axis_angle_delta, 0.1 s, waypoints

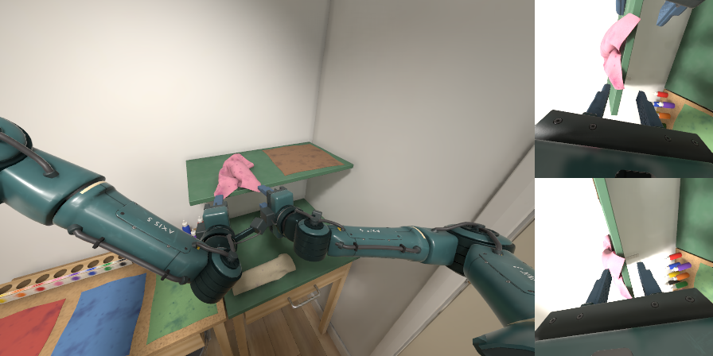R 525 -93 1158, 95 26 -17, -17 -3 -98, 46. L 501 25 1157, 98 1 -17, -17 -3 -98, 47. Base. Head -12 30. Camera 118 -19 1461, 85 -18 -50, -21 -98 0

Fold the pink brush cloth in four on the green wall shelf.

right position: 1.3 0.1 0.0; rotation: -0.53 0.80 -0.27 0.3
left position: 1.3 0.2 0.0; rotation: 0.27 0.79 0.55 0.3
base: 0.0 0.0 0.0
head: 0.0 0.1
